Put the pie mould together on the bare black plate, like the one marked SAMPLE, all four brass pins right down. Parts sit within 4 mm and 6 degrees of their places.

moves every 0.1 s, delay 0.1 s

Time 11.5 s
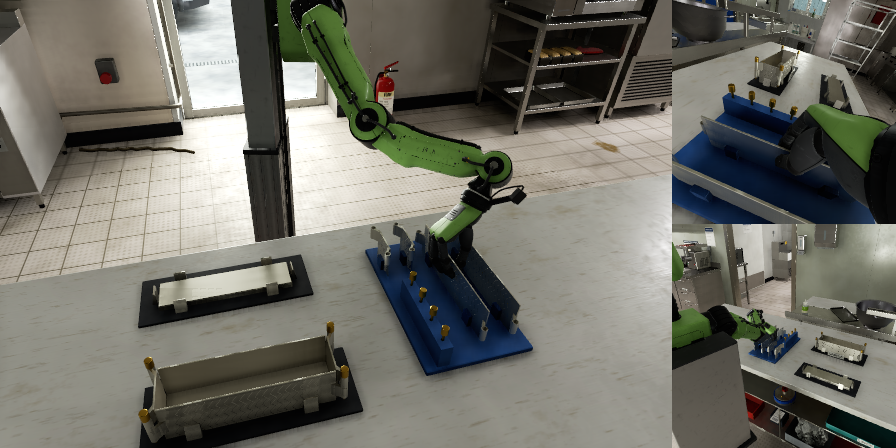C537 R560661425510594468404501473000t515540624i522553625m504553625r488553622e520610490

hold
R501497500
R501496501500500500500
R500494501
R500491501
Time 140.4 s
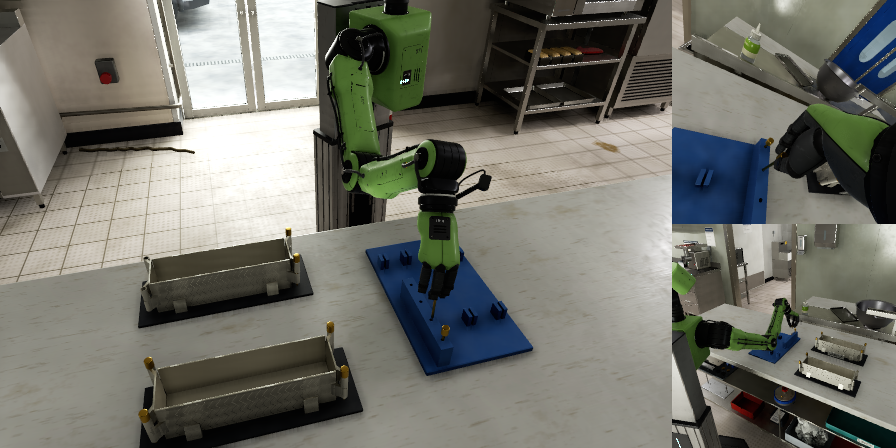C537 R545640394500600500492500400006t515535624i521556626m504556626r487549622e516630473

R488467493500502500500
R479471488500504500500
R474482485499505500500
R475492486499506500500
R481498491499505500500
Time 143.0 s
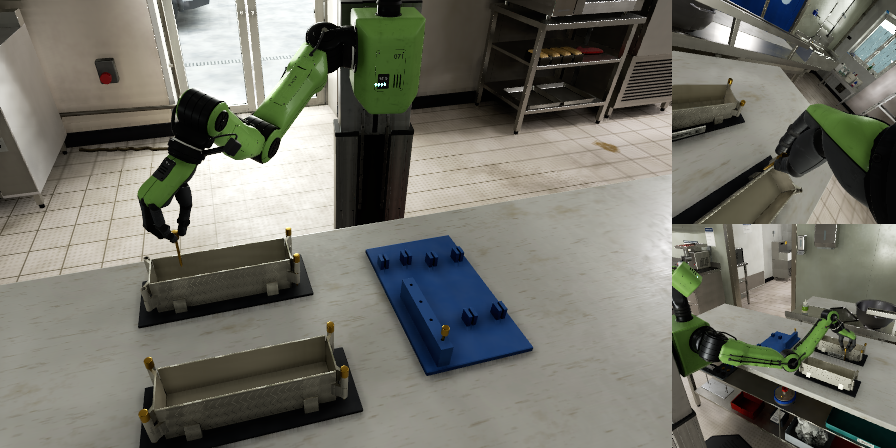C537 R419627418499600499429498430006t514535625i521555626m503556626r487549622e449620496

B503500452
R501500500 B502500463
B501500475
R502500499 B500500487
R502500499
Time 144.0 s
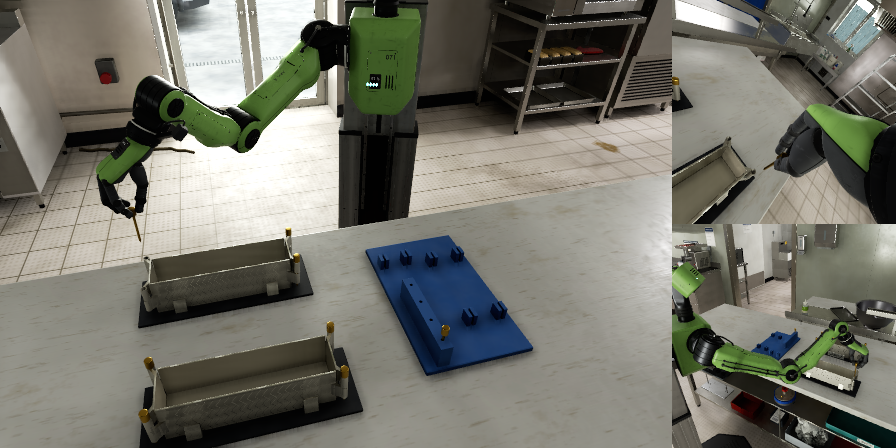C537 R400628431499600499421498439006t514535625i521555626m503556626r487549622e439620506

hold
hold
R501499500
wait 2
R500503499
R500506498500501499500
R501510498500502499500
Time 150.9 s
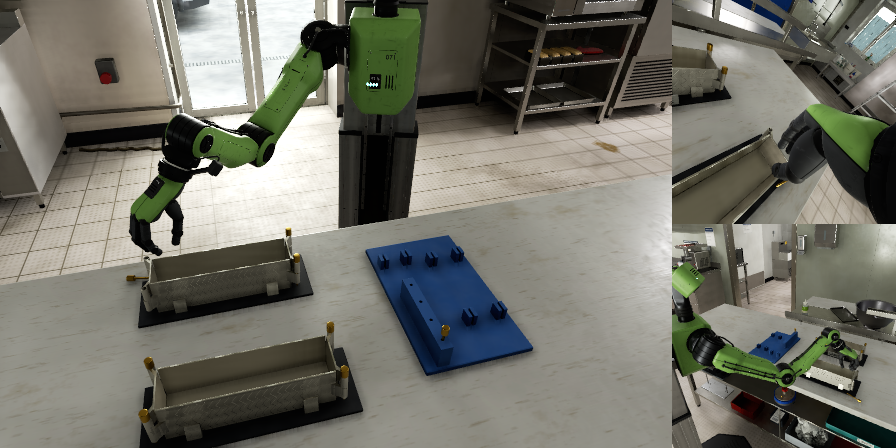C537 R415644425500600499429500430024t515527624i521566625m504566625r487567622e448630506

B501500517
B502500530
R502500498 B502500541
B502500552
B503500561
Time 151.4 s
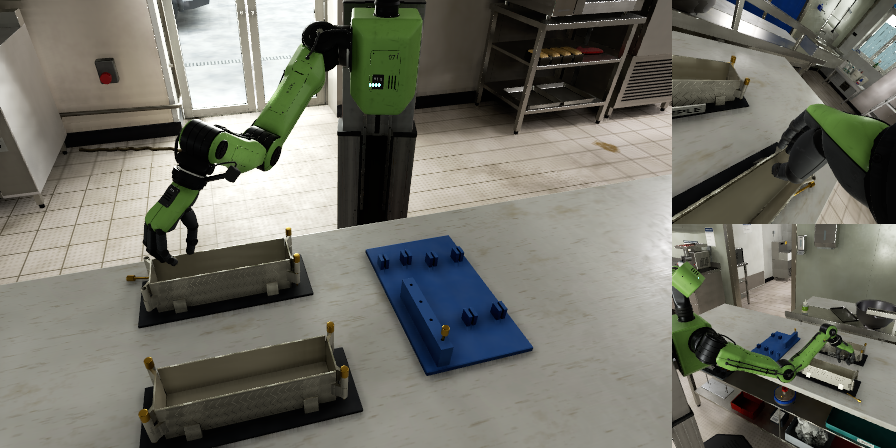C537 R430644413501600499436500423024t515527624i521566625m504566625r487567622e457630495

B503500568
R501500500500499501500 B503500573
B504500577
R501500500500500500500 B504500579
R501500500 B504500579
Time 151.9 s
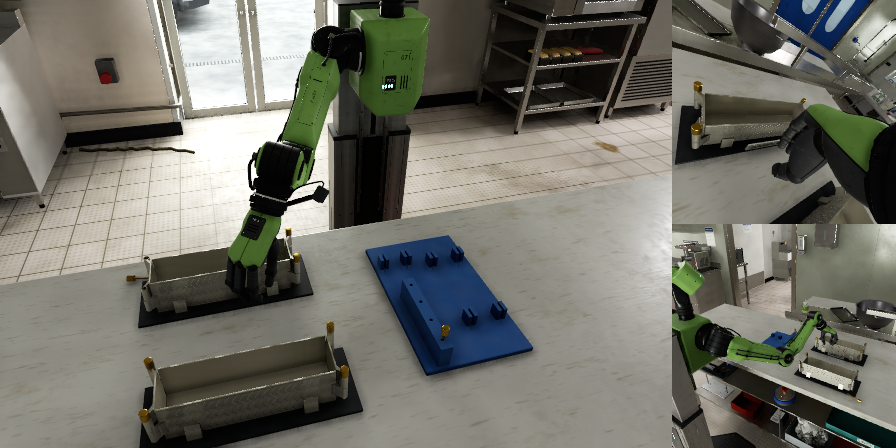C537 R478644391500600499459499409024t515527624i521566625m504566625r487567622e483630477

B503500576
B503500571
B503500565
B503500558
B503500548
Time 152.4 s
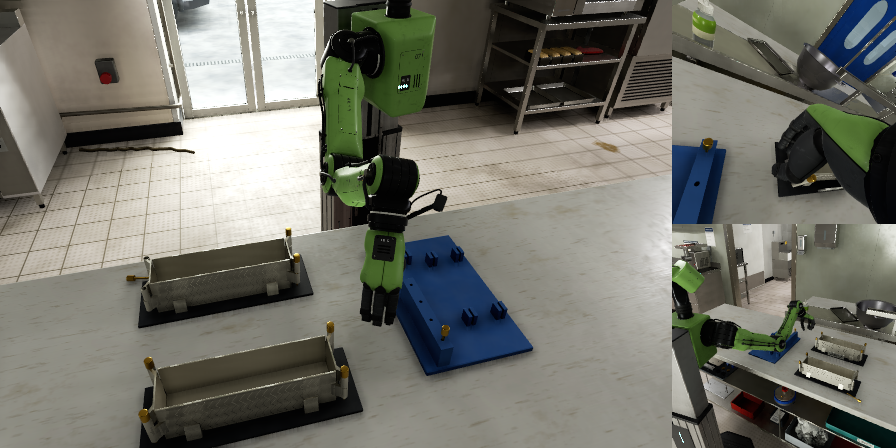C537 R530644382501600500484500401024t515527624i521566625m504566625r487567622e511630466

R500500500 B502500537
R499500500 B501500525
B501500513
R498499500
hold
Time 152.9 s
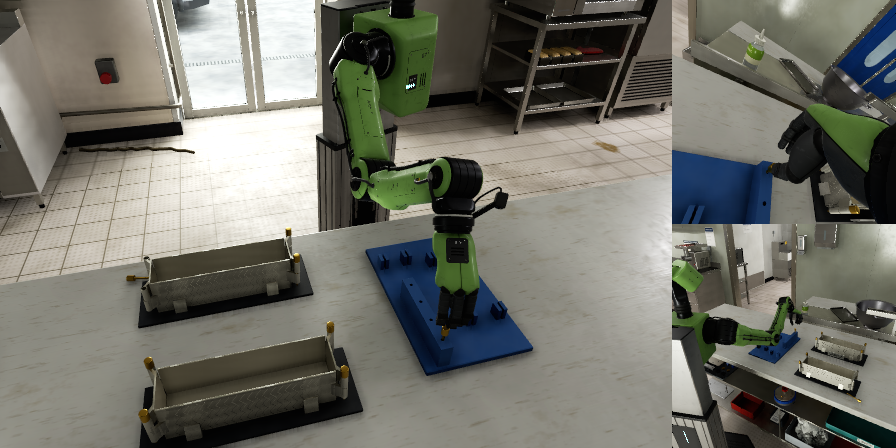C537 R550644382500600500495500400024t515527624i521566625m504566625r487567622e521630464

hold
hold
R500500500500500500500
R500500500
hold
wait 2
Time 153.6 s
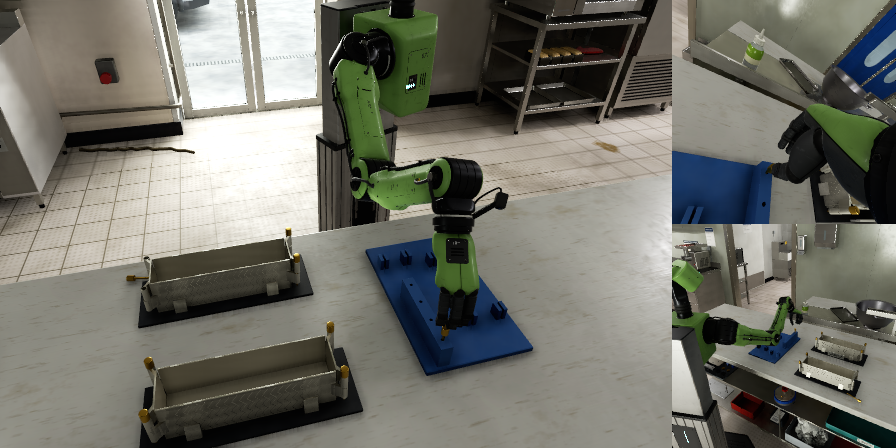C537 R550644382500600500494500400024t515527624i521566625m504566625r487567622e520630464

hold
R501500501
hold
R501500501
hold
R501500500
Rt500502500i500498500m500498500r500498500
R499504501t500505499i500499500m500499500
R497509501500501500500t500502500i500499500m500499500
R496513502
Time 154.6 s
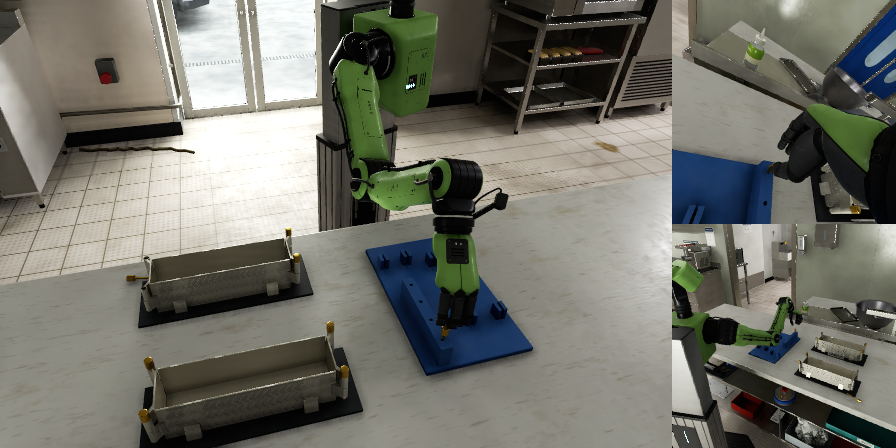C537 R550646382500600500494500400019t515530624i521565625m504565625r487565622e520632465

R496515502501501500500
R497516501501501500500
R499516500
R499512500
R499508501
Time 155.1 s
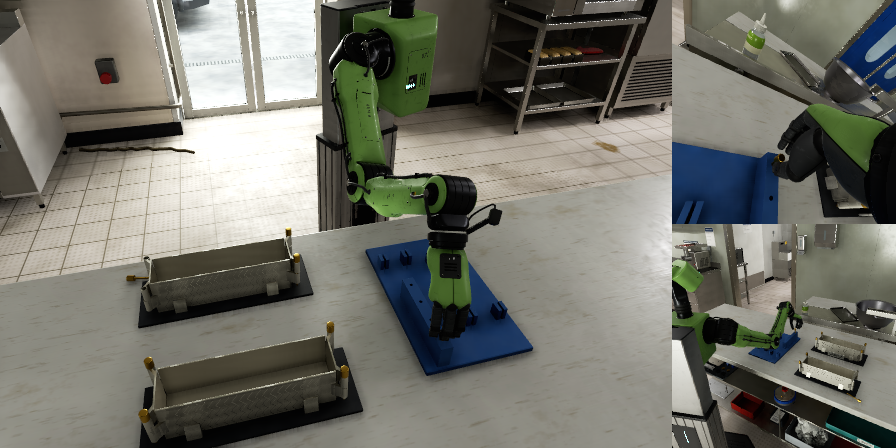C537 R548654382500600501492501400020t515530624i521565625m504565625r487565622e518635467

R499504501
hold
hold
R500500500500500500500t500504500i500497500m500496500r500495500
Ri500496500m500495500r500494500
Rt500505500m500495500r500494500
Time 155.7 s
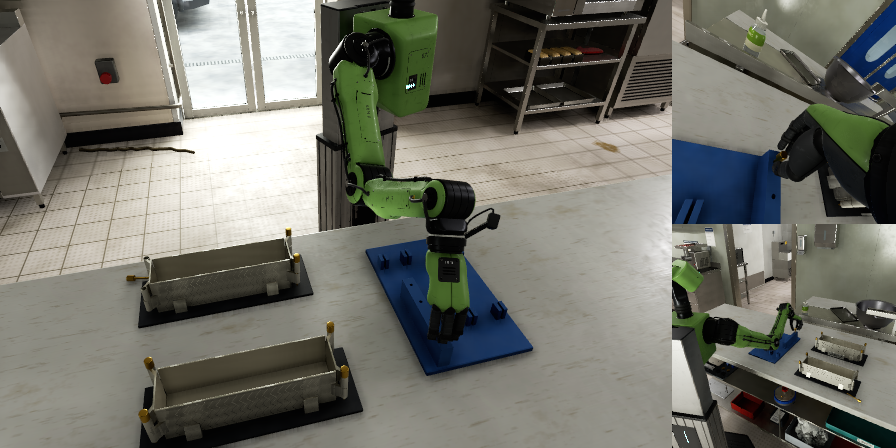C537 R548655382500600500492500400015t515532624i521563625m504562625r487562622e518635467

Rt500504500i500496500m500495500r500494500
Rt500504500i500496500m500495500r500494500
Rt500504500i500496500m500495500r500494500
Rt499500500i500496500m500499500r500495500
R501500500t500504498i500499499m500499499r500498500
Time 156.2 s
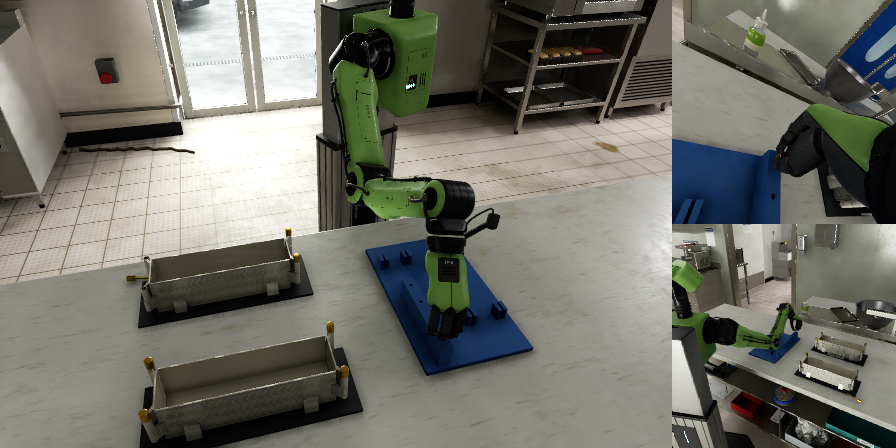C537 R548655383500600500492500400008t515535625i521558626m504557626r487553622e518635467

Rt501509497i500497499m500498499
Rt501511497m500498499
R501499500t501509498i500496499m500497499
Ri500495498m500496498
R500497500t500507498
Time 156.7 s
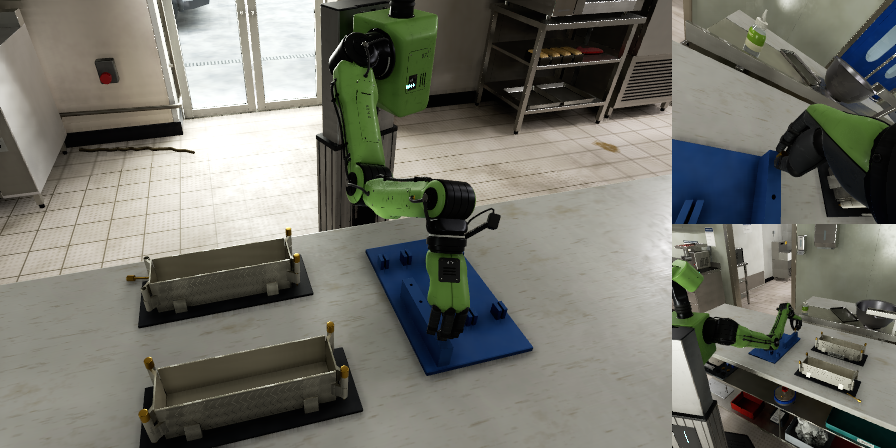C537 R548655382500600501492501400005t516537624i521558625m504557626r487552622e518635467

R500492500
R500487500
R500482500
R500477501
R500473500
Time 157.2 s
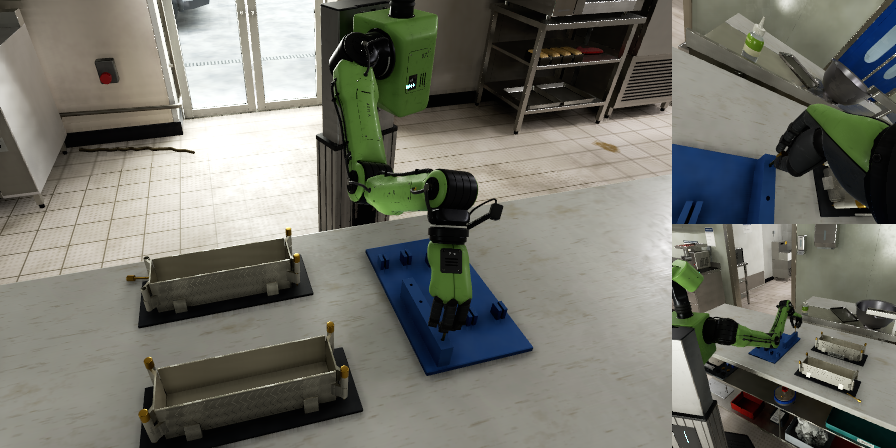C537 R548647382500600500492500400005t516537624i521558625m503557625r487552622e519632465

R499472500
R497467499500499500500
R493463497500500501500
R478468490500504500500
R462478484500509501500
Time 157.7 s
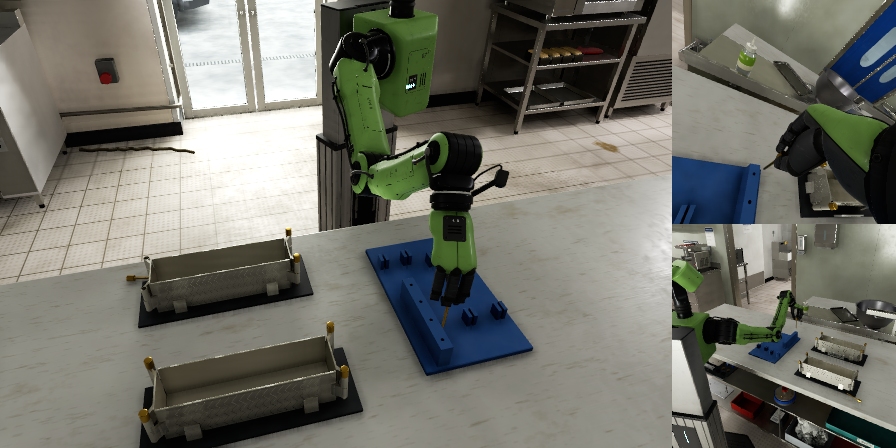C537 R544630380500600500490500400005t516537624i521558625m503557625r487552622e519623460

R452489480500512501500
R448497480499513500500
R448500483499513500500
R450500486499512500500
R458499489499510500500
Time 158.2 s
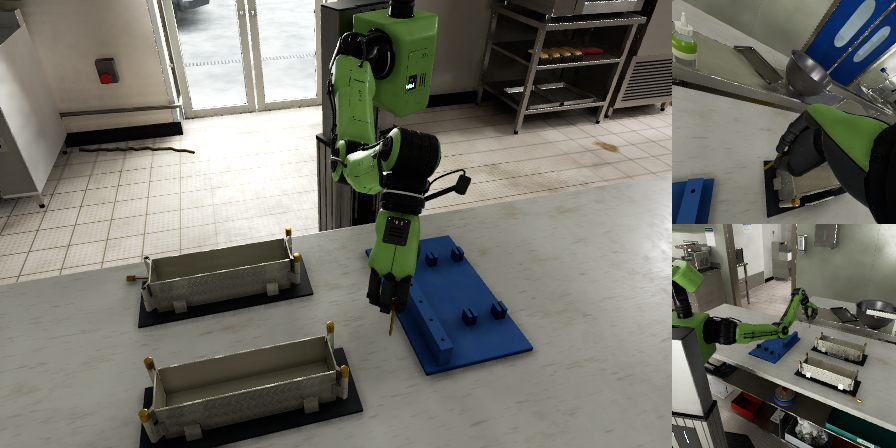C537 R518628370499600500468500405005t516537624i521558625m503557625r487552622e508615456

R466499492499508500500
R476500496499506500500
R486500498
R494500500499501501500
hold
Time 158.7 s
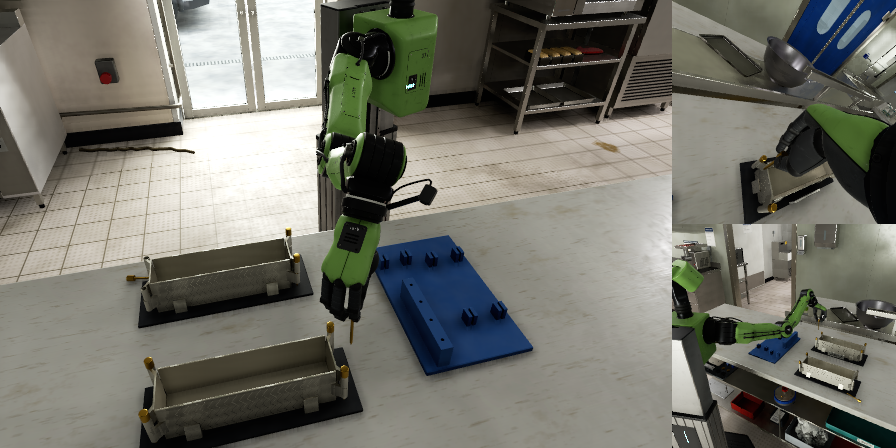C537 R506628367499600499460499408005t516537624i521558625m503557625r487552622e503612456

R499500501
hold
hold
hold
B500500497
B500500487
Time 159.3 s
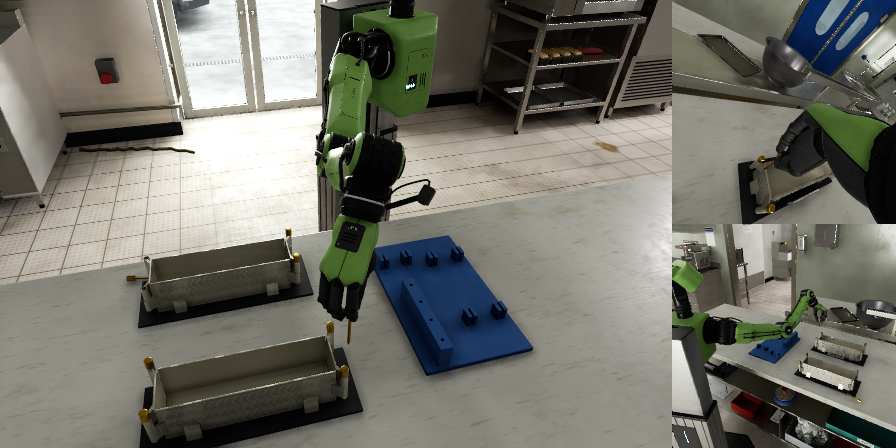C537 R506628368499600498460498409005t516537624i521558625m503557625r487552622e502613456

B500500472
R498500500 B500500457
R497500500500501499500 B500500445
B500500436
R499499501 B500500430
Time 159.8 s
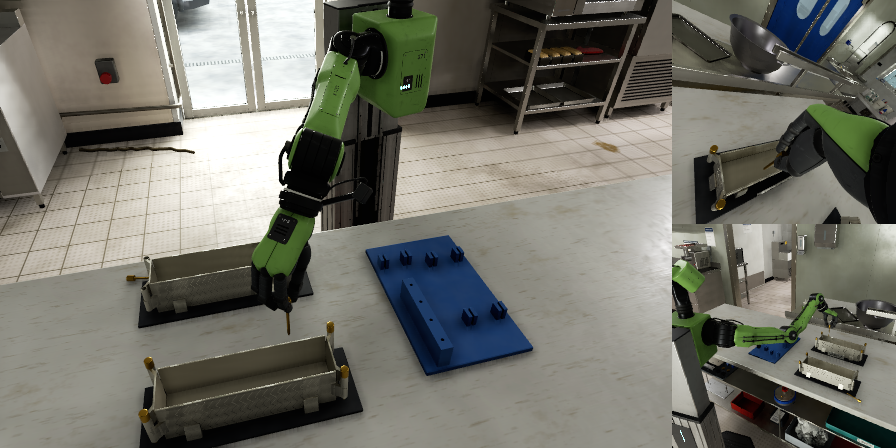C537 R471628375499600499444499417005t516537624i521558625m503557625r487552622e483613463

B500500426
B500500426
B500500430
B500500437
R501499500 B500500446
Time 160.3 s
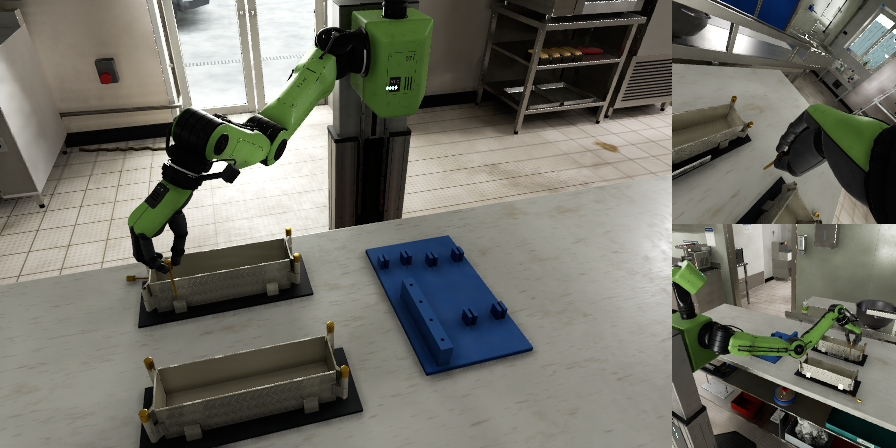C537 R421628398499600499425499434005t516537624i521558625m503557625r487552622e455612480

B500500458
R502500500 B500500472
B500500487
R503500499
hold
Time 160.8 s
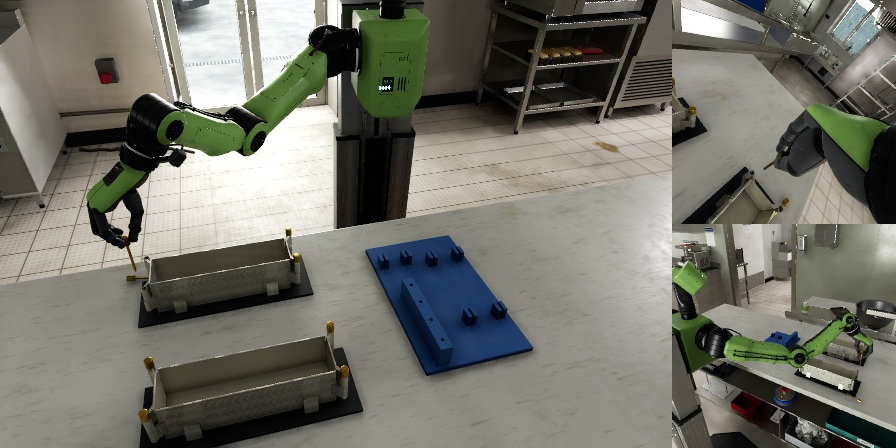C537 R406628409499600499419499441005t516537624i521558625m503557625r487552622e446612487

hold
hold
hold
hold
hold
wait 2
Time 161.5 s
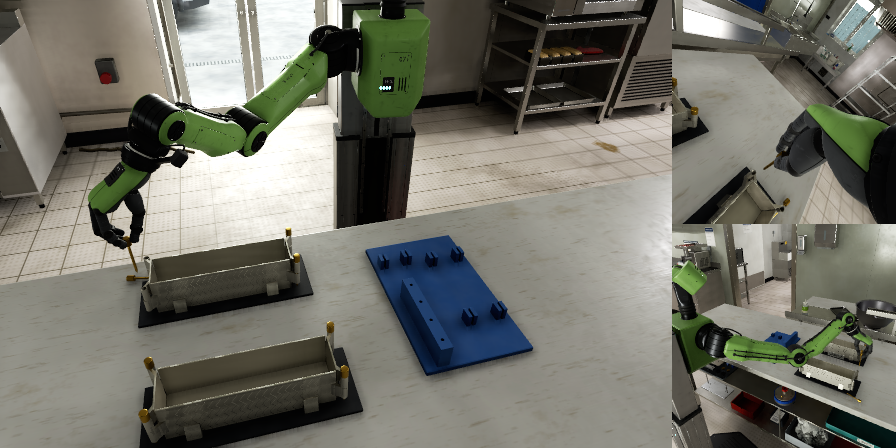C537 R406628408499600499419499441005t516537624i521558625m503557625r487552622e447613487

hold
hold
R500500500
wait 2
R500503500
R501506499500501499500
R502510498
R502512497500501499500
R502513497500501499500
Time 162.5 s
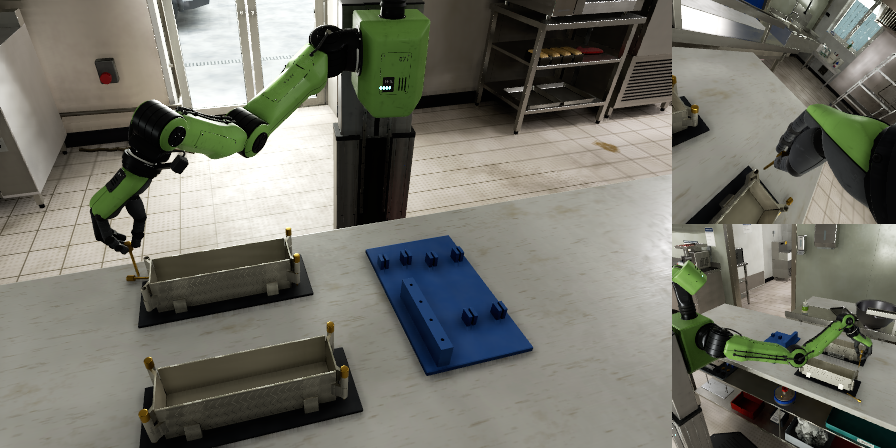C537 R407632408500600499418500442005t516537624i521558625m503557625r487552622e447614487

R501513498500501499500
R501513500500501500500
R500513500500501500500
R500513500500501500500
R500513500500502500500
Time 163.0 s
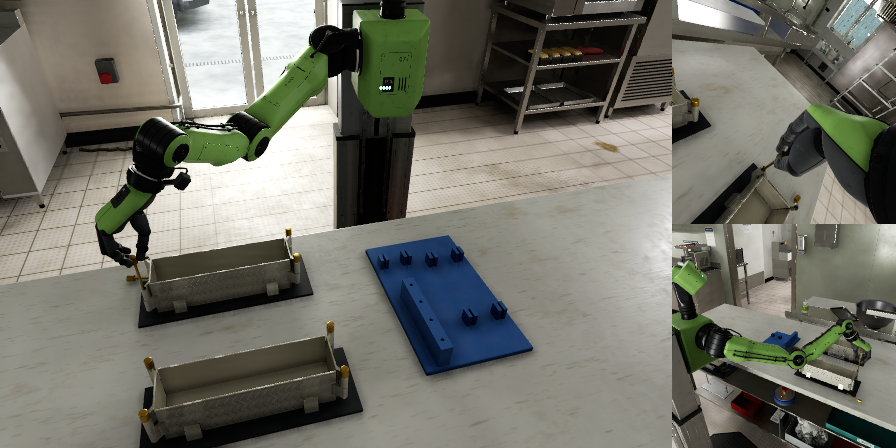C537 R407639407501600499417500444005t516537624i521558625m503557625r487552622e448616488

R501513500
R501513500500501500500
R500513500500501500500
R500514500
R500515500500501500500
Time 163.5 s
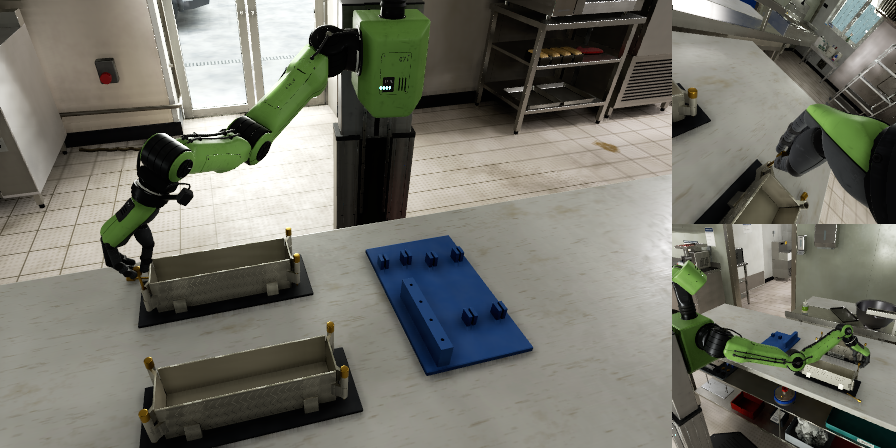C537 R407646407501600499416501446005t516537624i521558625m503557625r487552622e448620489

R501516500
R501515500
R500513500
R500509500
R501506500
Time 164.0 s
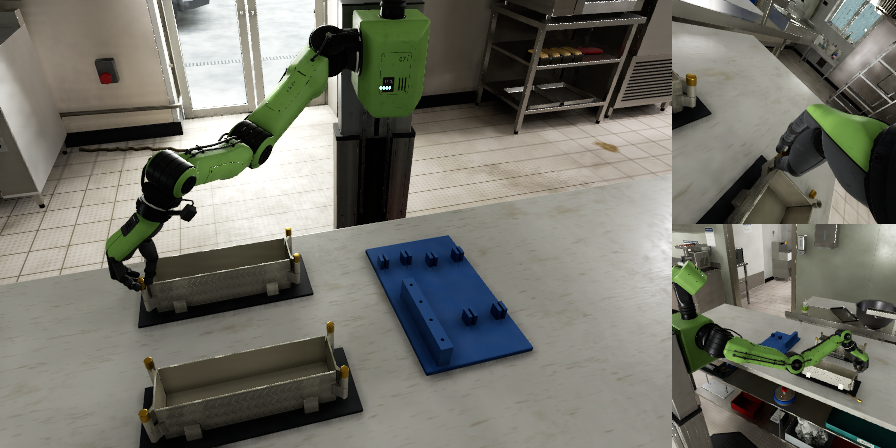C537 R407653407501600500416501446005t516537624i521558625m504557625r487552622e449622490

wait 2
Rt499505498i499497499
Rt500502500i500499500m500499500
R500500500t500499500i500501500m500501500r500501500
Rt500498500i500502500m500502500r500503500
Rt500497500i500503500m500504500r500504500
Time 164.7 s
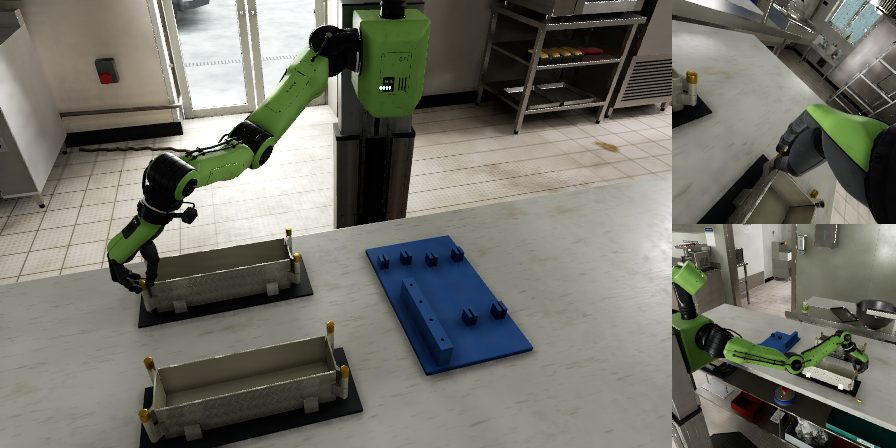C537 R407654407501600499416501446008t516536625i521559625m503558625r487553622e449623490

Rt500496500i500504500m500505500r500505500
Rt500490500i500510500m500510500r500512500
Ri500507500
Rt499492500r500509500
Rt499495500r500505500
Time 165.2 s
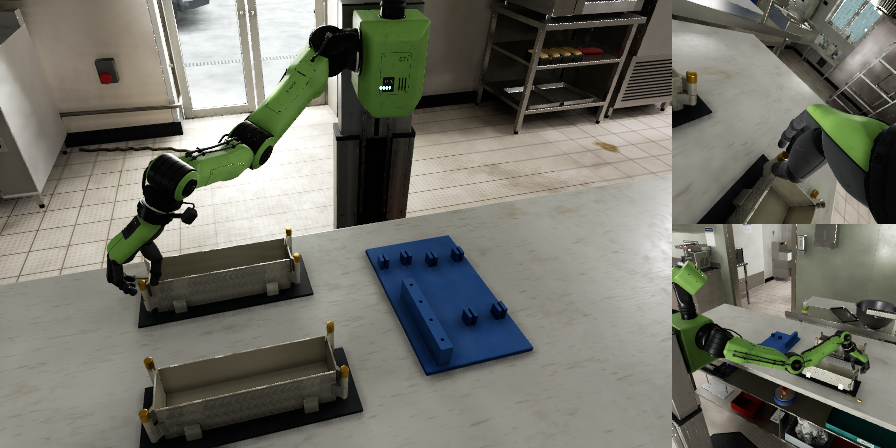C537 R407654407501600499416501446027t516526624i521568625m503569625r487566622e449623490

Rt499496500m501500500
hold
hold
R500499501
R500498501t499499500
R500494500t499500500
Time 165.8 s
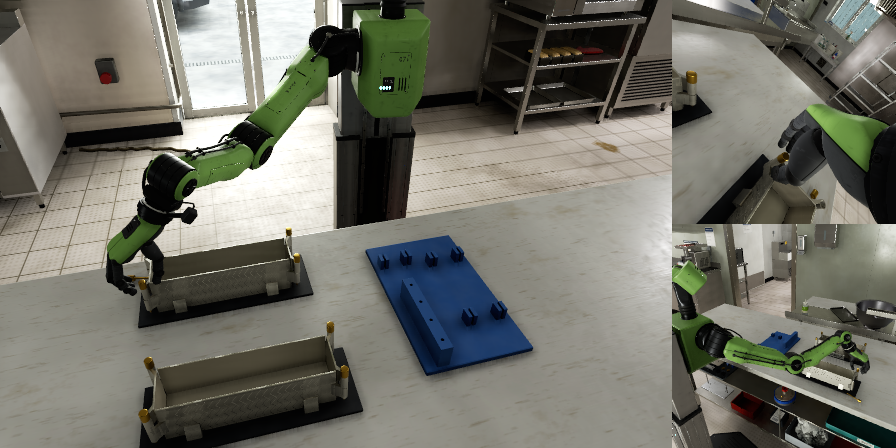C537 R407654407501600500416501446031t515523624i521568625m504569625r487569622e449623490

R500489500t500502500
R500484501
R500480503
R499475509500503500500
R498472516500506500500
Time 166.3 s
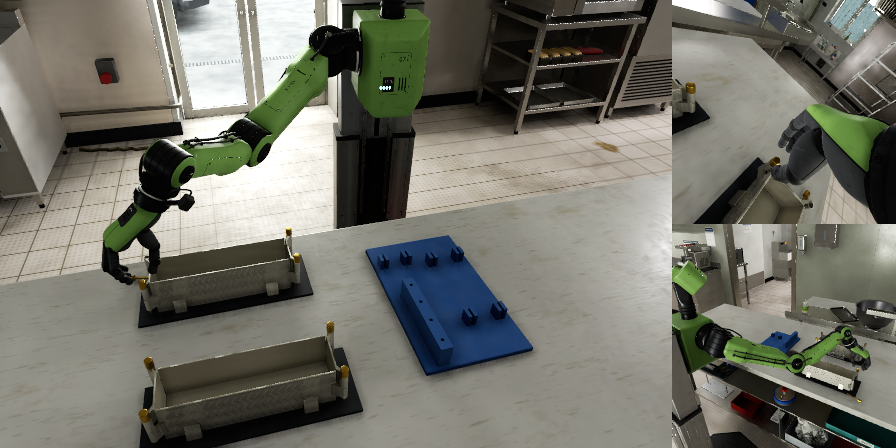C537 R407645409501600499415500448029t515525624i521568625m504569625r487569622e447620490

R498475523500509500500
R498481526501510500500
R498488520501508500500
R499493513501505500500
R500497506
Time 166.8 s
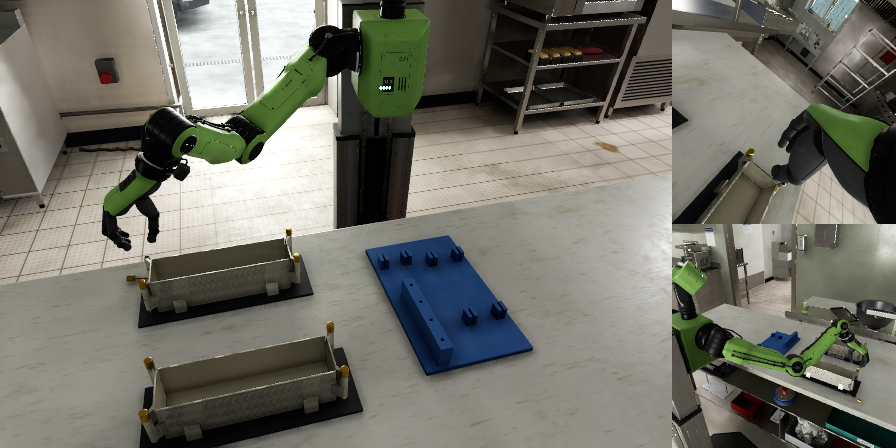C537 R406636419500600500408500460029t515525624i521568625m504569625r487569622e443621494

hold
hold
hold
B500500503
B499500509
B498500516
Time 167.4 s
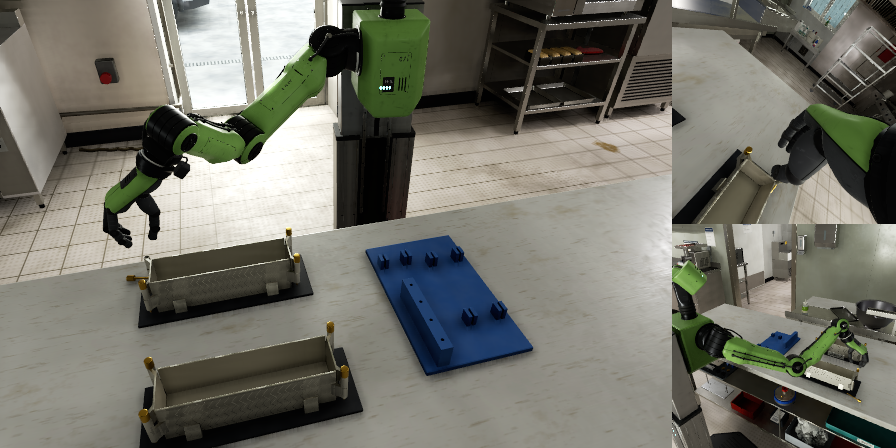C537 R407635418500600500408500460029t515525624i521568625m504569625r487569622e444621493

B497500522
R502499500 B496500529
B495500535
B494500541
R501500500 B494500546
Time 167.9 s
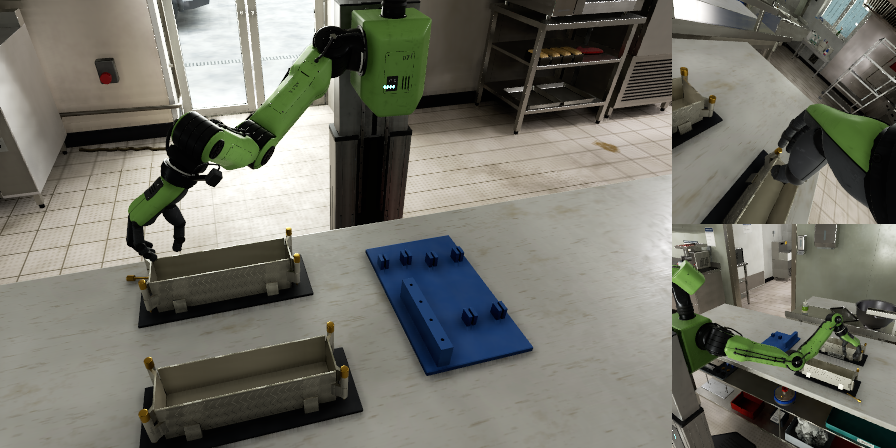C537 R425635407500600500414500450029t515525624i521568625m504569625r487569622e453621486

B493500552
B492500557
R501500500 B492500561
B491499566
B490499570
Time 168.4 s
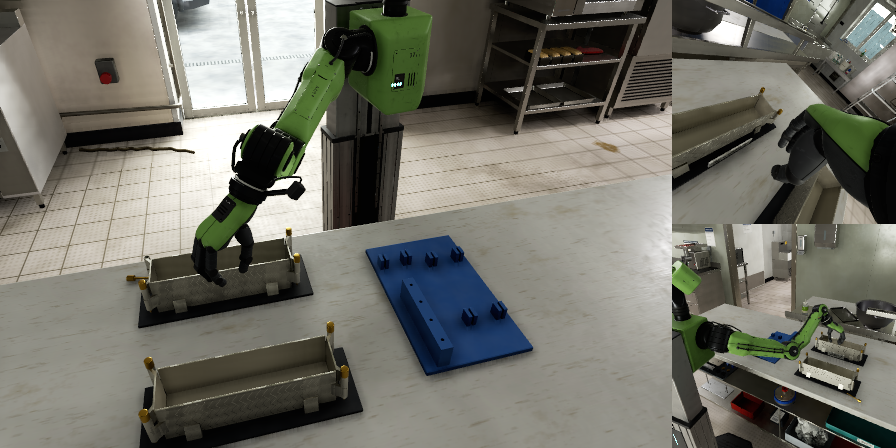C537 R463635392500600500426500432029t515525624i521568625m504569625r487569622e474621475

B490499573
B490499576
R501500500 B489499579
B489499582
B489499584
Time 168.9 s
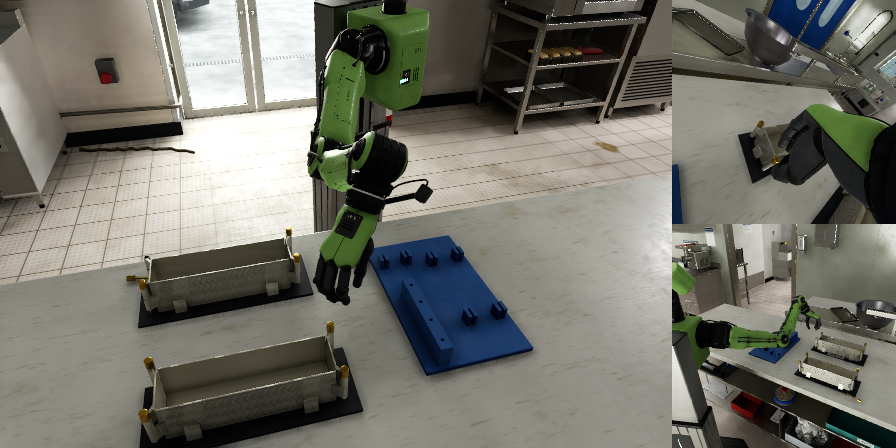C537 R517636385500600500449501414029t515525624i521568625m504569625r487569622e504621467

B489499586
R501499500 B488499587
B488499587
B488499586
B488499586
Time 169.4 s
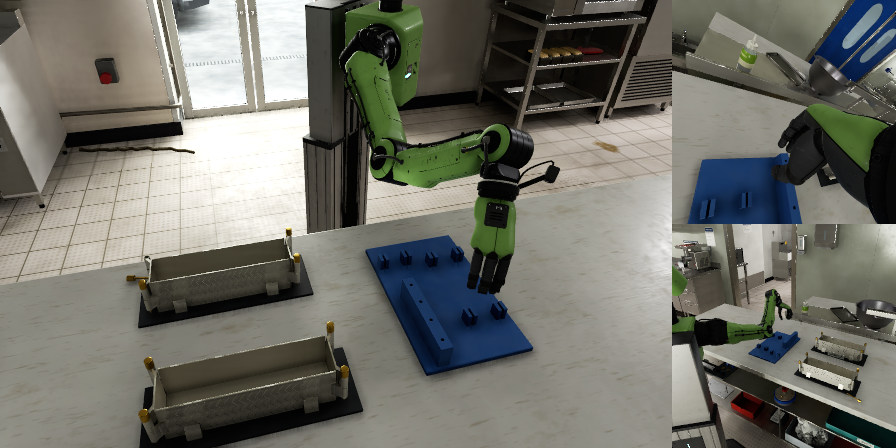C537 R577635396500600501479501402029t515525624i521568625m504569625r487569622e538621470

B489499585
B489499583
B489499581
B489499578
B490499575
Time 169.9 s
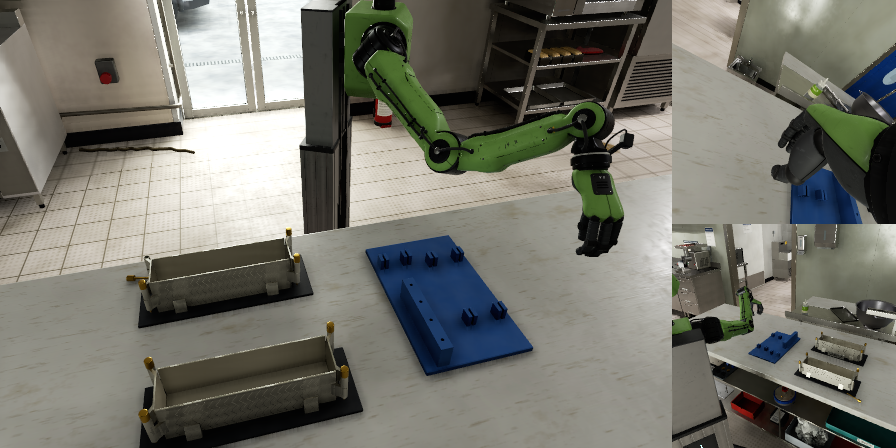C537 R628635424500600501509501400029t515525624i521568625m504569625r487569622e568621482

B490499572
R500500500 B491499568
B492499564
B492499560
B492499555
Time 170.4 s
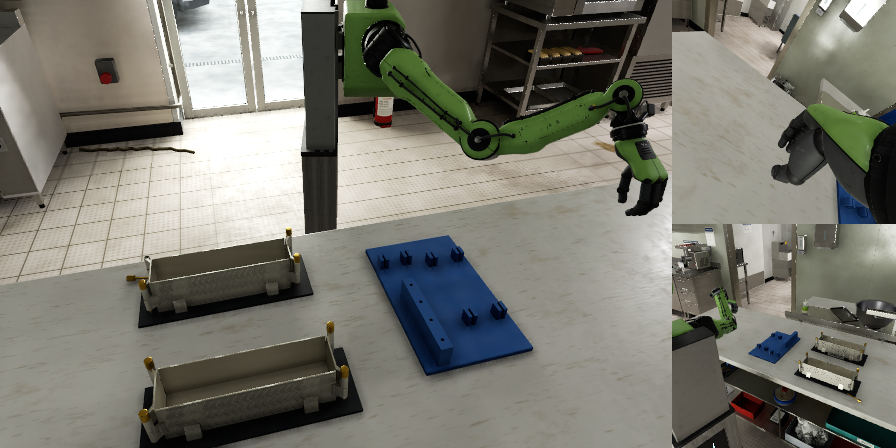C537 R662635457500600500534500406029t515525624i521568625m504569625r487569622e590621498

B493499549
B495499543
R500500499 B495499538
B496499532
B497499526
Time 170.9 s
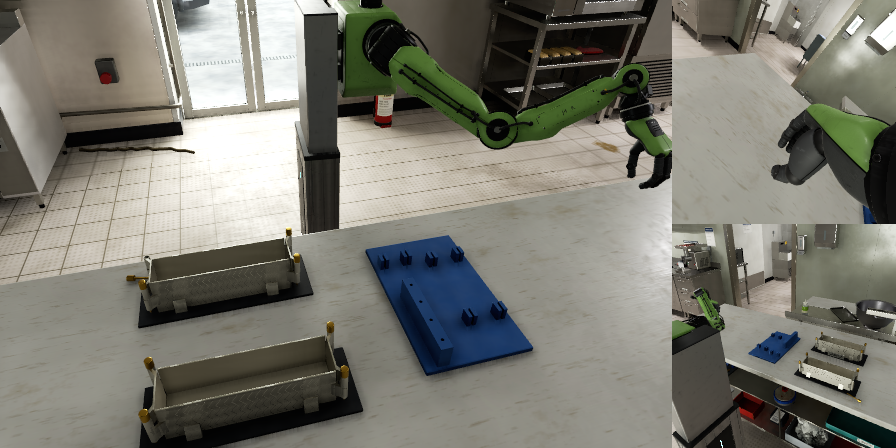C537 R678636481500600500548500412029t515525624i521568625m504569625r487569622e600621511

B498499520
B498499514
R500500499 B499499507
B498499501
B495499498
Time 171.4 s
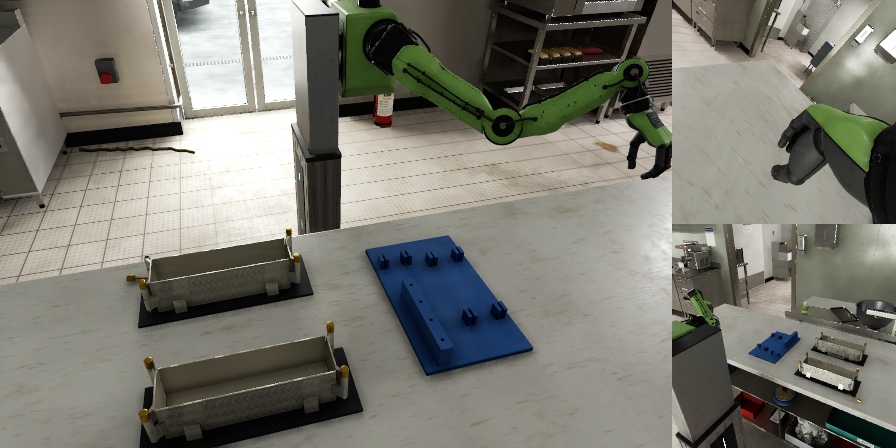C537 R682635488500600500552500414029t515525624i521568625m504569625r487569622e603621515

B491499496
B486499494
B481500491
B475500487
B471500485
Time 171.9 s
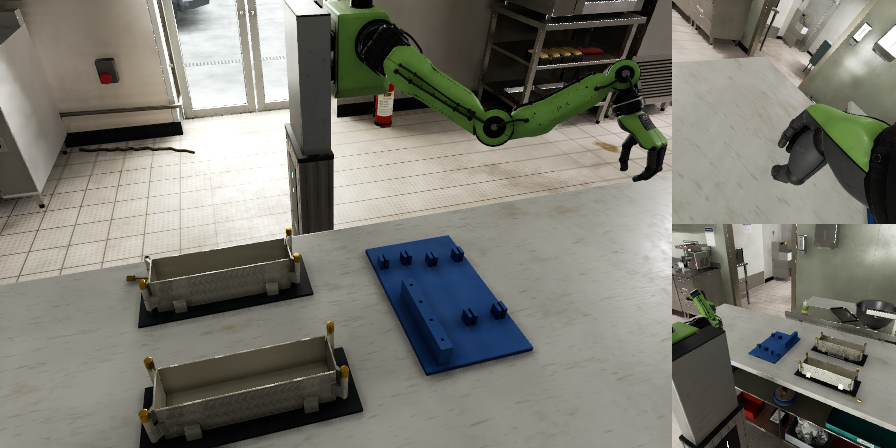C537 R672636484500600500551500414029t515525624i521568625m504569625r487569622e594621511

B467500484
B463501481
B458501480
R498499499 B453501480
B450501479
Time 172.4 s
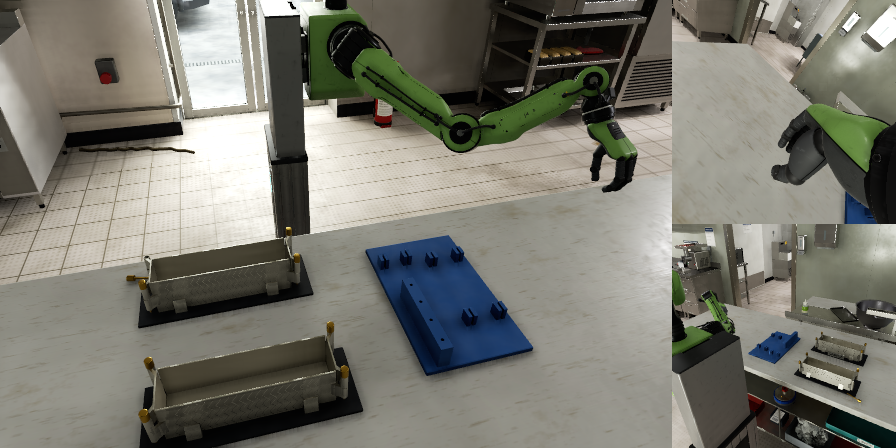C537 R647636471500600500547500412029t515525624i521568625m504569625r487569622e570621502

B447502477
B443502477
B439502478
B436502478
B435502477
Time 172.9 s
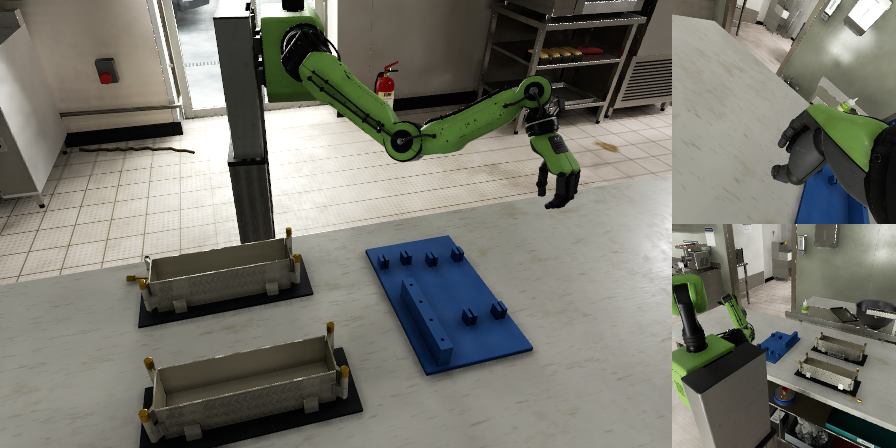C537 R607636454500600500540500408029t515525624i521568625m504569625r487569622e532621491

B432503477
B430503477
B428503478
B426502479
B425502478
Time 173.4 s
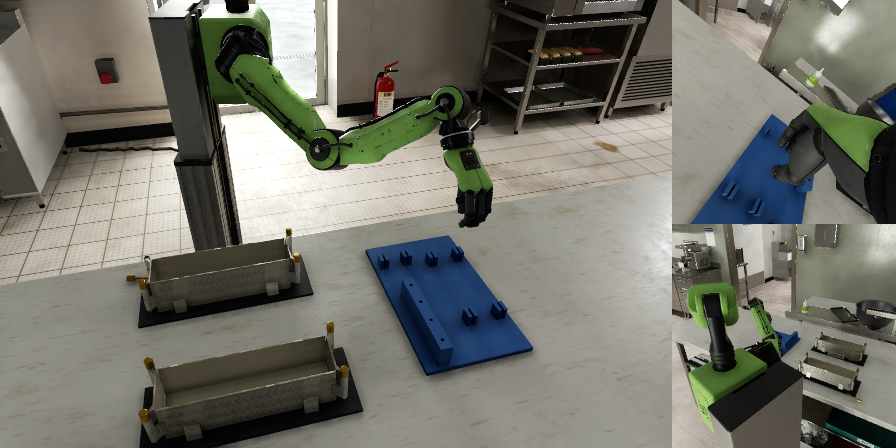C537 R557636437500600500531500405029t515525624i521568625m504569625r487569622e486621481

B424502477
B424503476
B424503476
B424502477
B424502479
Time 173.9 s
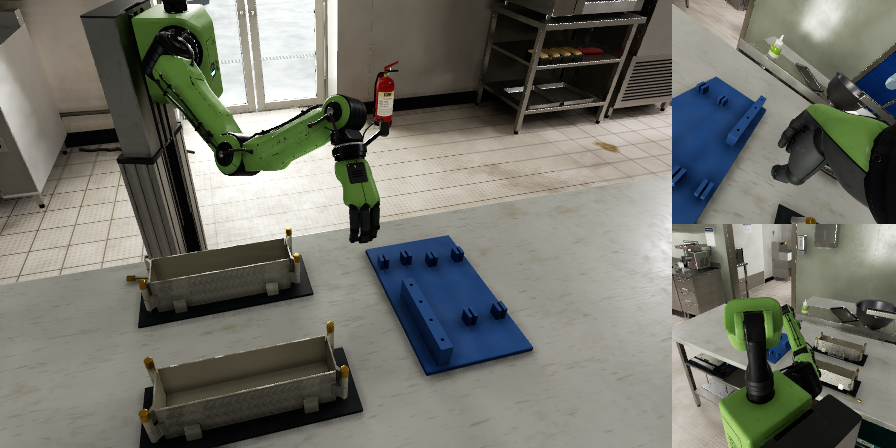C537 R502636425500600500522500403029t515525624i521568625m504569625r487569622e436621475

R500499501 B425502477
B425502476
B427502478
B429502478
B431502479
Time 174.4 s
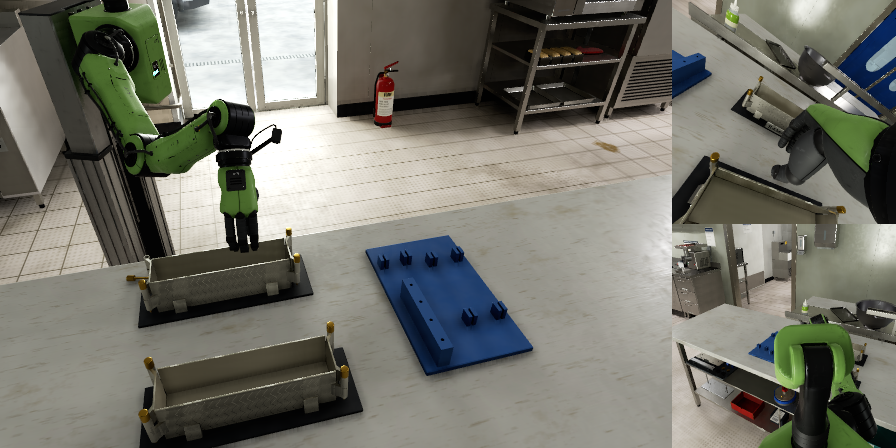C537 R449635418500600500514500401029t515525624i521568625m504569625r487569622e387621474

B433502480
B435502480
B438502481
R501500501 B441501483
B444501484
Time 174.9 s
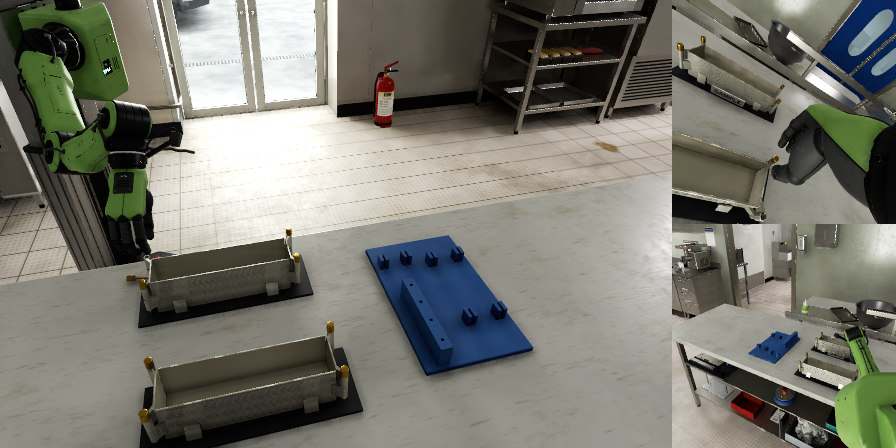C537 R402635416500600500506500400029t515525624i521568625m504569625r487569622e345621476

B448501484
B452501485
B456501488
B460501489
B464501490
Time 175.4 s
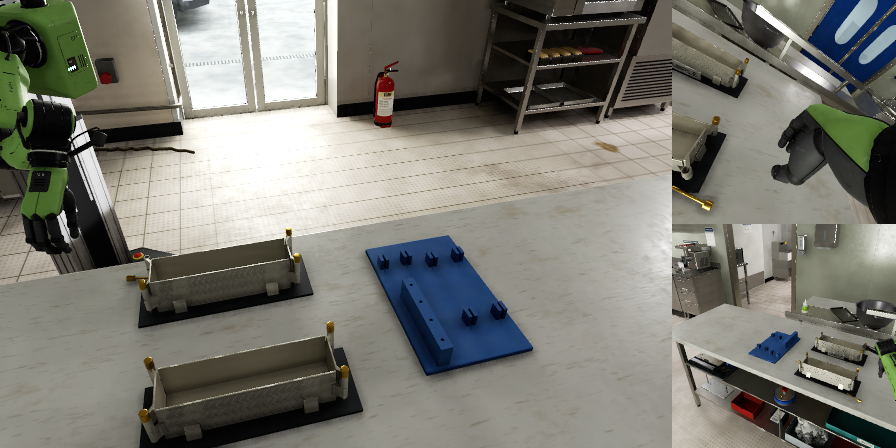C537 R367635417500600500500500400029t515525624i521568625m504569625r487569622e314621480

B468500492
B473500494
B478500495
B482500495
B487500496
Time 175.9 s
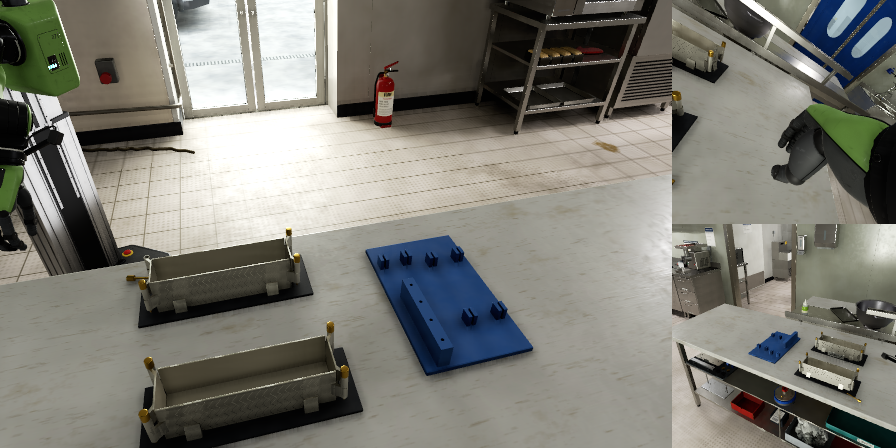C537 R350635418500600500497500400029t515525624i521568625m504569625r487569622e298621483

B492500497
hold
hold
hold
hold
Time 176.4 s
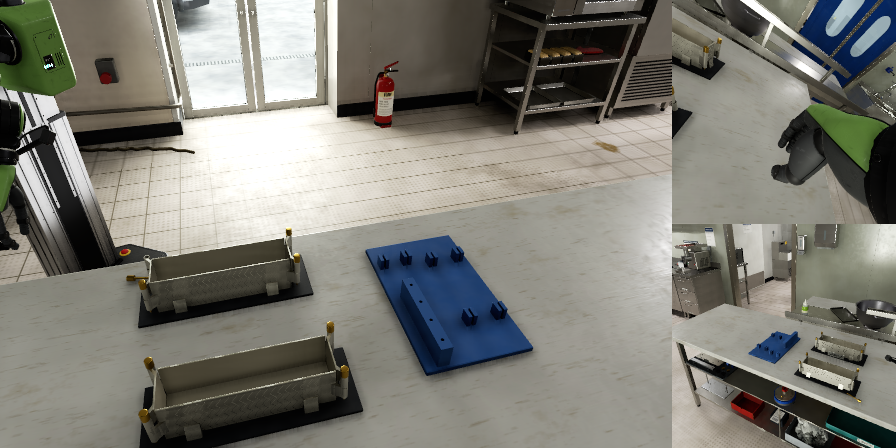C537 R347635419500600500497500400029t515525624i521568625m504569625r487569622e296621484

hold
hold
hold
hold
Ri500501500
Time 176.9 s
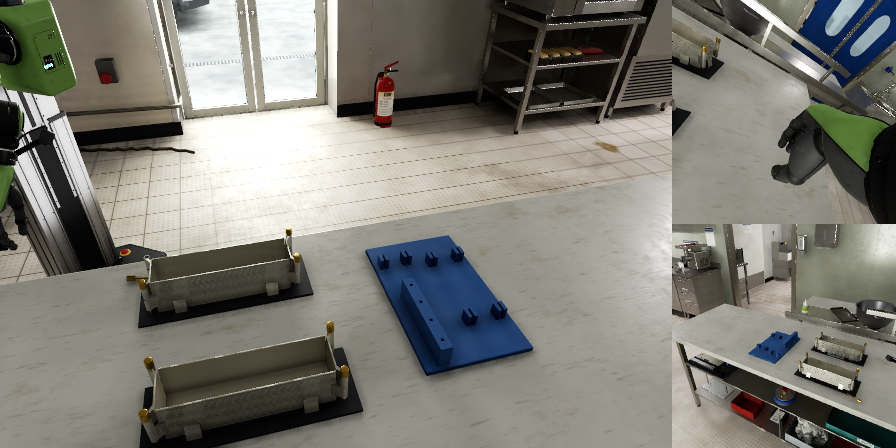C537 R347635419500600500497500400029t515525624i521568625m504569625r487569622e295621484

Rt500496501i499506502m500496498r501499499
Rt500485502i498518503m500483486r501488493
Rt500473501i496529501m501475467r502476477
Rt501470499i495529497m502482461r502473457
Rt501477497i496519496m502492465r500484455
Rt500487497m501499481r500495471
